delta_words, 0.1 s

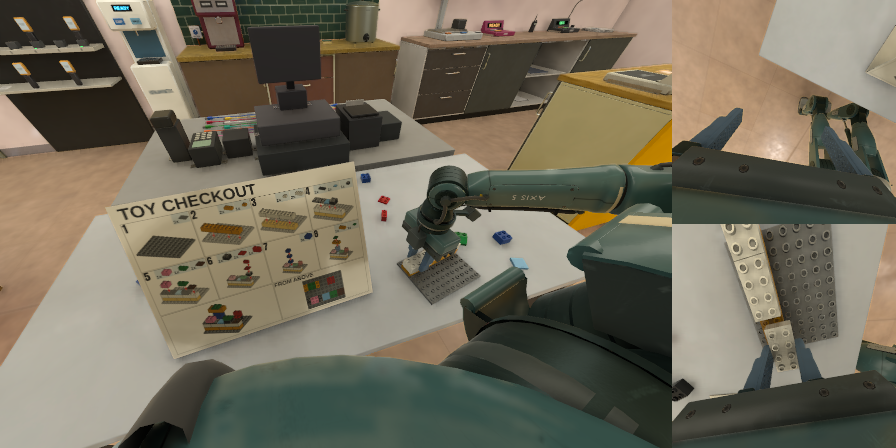R 194 449 333, 1 100 0, 45 0 -89, 30. L -462 255 -69, 0 100 0, 88 0 48, 110. Base. Head -29 45. Camera 503, 0 70 71, 100 0 0

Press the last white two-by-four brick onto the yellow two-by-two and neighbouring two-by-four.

R away 1 tipaway 0 close 30 L right 0 B500500500 E501500
